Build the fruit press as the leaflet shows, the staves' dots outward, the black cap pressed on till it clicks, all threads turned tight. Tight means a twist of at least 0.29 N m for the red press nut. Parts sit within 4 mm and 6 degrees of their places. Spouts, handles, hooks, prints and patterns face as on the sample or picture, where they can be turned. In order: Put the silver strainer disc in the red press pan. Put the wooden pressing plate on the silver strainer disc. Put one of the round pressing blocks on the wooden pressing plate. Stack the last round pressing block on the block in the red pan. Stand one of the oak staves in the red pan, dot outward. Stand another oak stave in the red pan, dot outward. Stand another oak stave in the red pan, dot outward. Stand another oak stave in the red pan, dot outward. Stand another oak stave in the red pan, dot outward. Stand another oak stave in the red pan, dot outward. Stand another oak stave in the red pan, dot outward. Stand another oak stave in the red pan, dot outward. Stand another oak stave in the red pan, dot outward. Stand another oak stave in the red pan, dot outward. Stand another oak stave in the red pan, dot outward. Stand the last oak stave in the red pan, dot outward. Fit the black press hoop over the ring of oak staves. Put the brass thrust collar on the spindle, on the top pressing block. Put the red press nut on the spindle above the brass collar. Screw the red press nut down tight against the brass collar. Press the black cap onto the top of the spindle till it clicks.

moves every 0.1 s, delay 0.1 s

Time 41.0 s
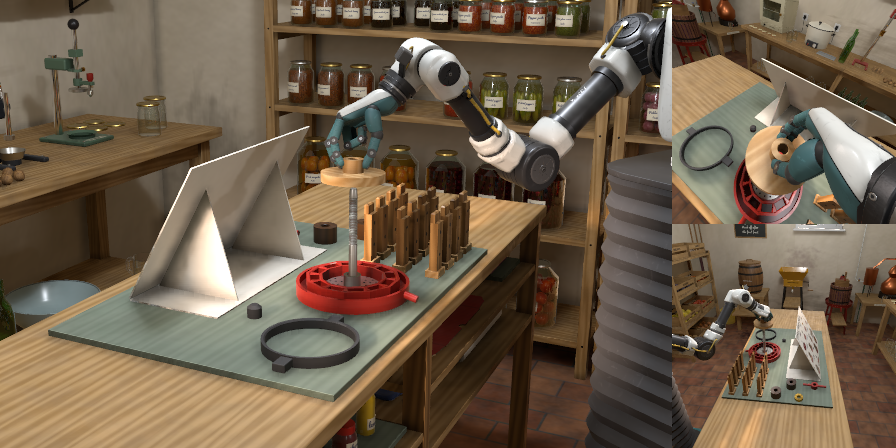C517 R508592654492591458402500519029t515526624i523569625m507570625r490543556l478542551e594600692

R502508498504500500500
R501510500
R502513500501500500500
R502515500
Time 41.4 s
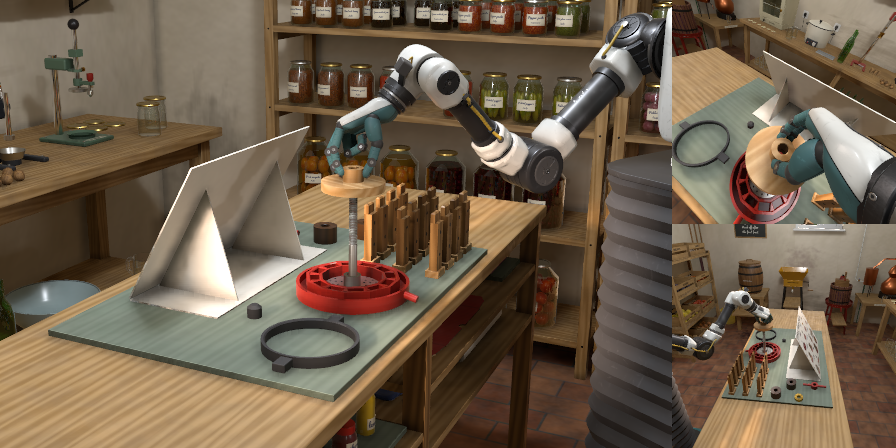C517 R508596654493592463402500519029t515526624i523569625m507570625r490543556l478542551e595601690

R502521499t503519494i498491498
R502526499
R502533500
R501538500
